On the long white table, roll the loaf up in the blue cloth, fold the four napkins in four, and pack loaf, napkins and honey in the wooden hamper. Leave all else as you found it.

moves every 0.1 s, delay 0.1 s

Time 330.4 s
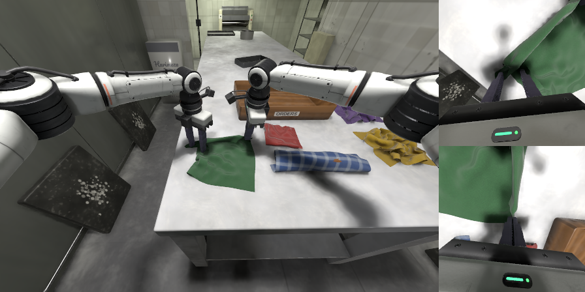C545 R531606367500598517498483598002e585534303 L481612357500600500584500446048e430534303 E500545

L500507500500500500508
R500500501 L500507501
L500507502500500500516
hold
L500507503499500500518
hold
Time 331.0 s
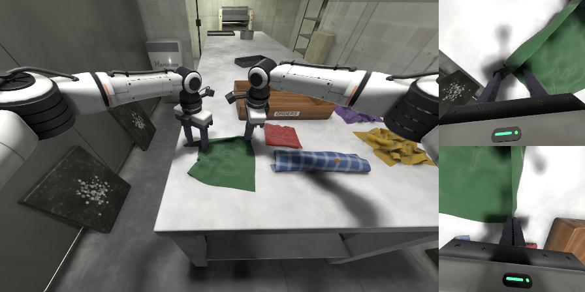C545 R531606367499598517498483598002e585534303 L481612358500600500584500446071e430534303 E500545

L500507502500500500509
L500507502
L499507502500501500508
L499508503
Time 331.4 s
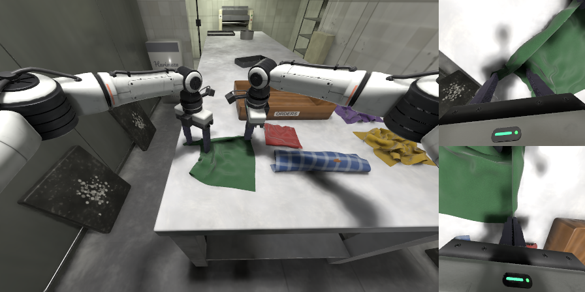C545 R531606367499598517498483598002e585534303 L481612358500600500584500446087e431534303 E500545

L499508503500500501509
hold
L499508502499500500509
hold
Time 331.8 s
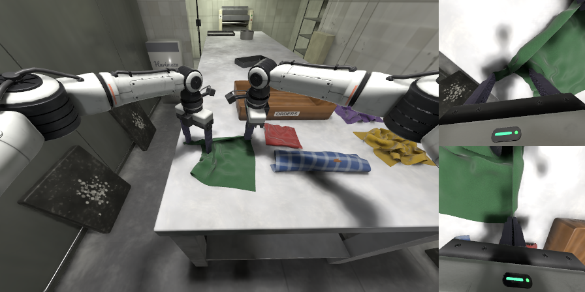C545 R531606367499598517498483598002e585534303 L481612359500600500584500446103e432535304 E500545

L499508502500500501508
L499508502
L499508502500500500509
L500507503
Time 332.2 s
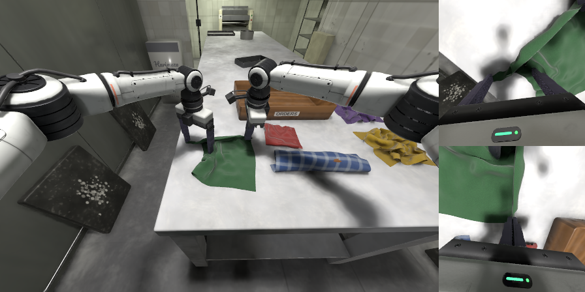C545 R531606367500598517498483598002e585534303 L481612360500600500584500446120e433535304 E500545

hold
hold
hold
L499493500
L497485498500501501495
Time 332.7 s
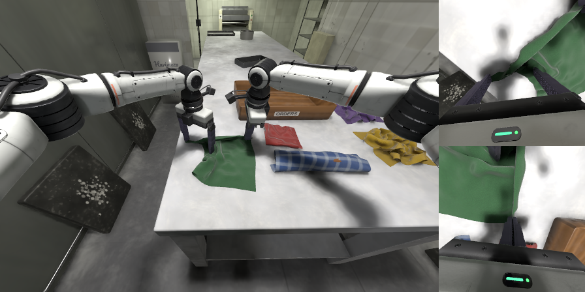C545 R531606367500598517498483598002e585534303 L481612360501600500584500446120e433535304 E500545

L493482494500507501496
L489484490500513500492
L487485489500516500500
L487485489500516500488
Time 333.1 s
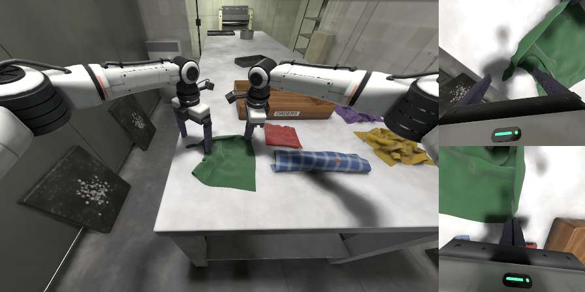C546 R531606367499598517498483598002e585534303 L478605358500600500578500437120e428532302 E500545

L488485489499516500500
L488486488499516501484e486489494
L488486488500516501500
L488486488500516500496
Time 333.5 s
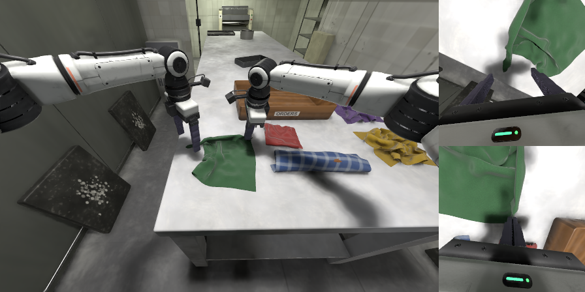C546 R531606367499598517498483598002e585534303 L473599353499600500560501420104e420527299 E500545

L487485489499516500500
L488487490499515500500
L493492494500510500500
hold
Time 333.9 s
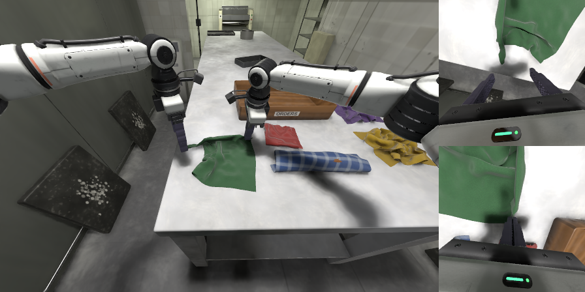C546 R531606367499598517498483598002e585534303 L468592348499600500539501408100e413525296 E500545

L500500499499500500500
hold
R500501500
R500506503
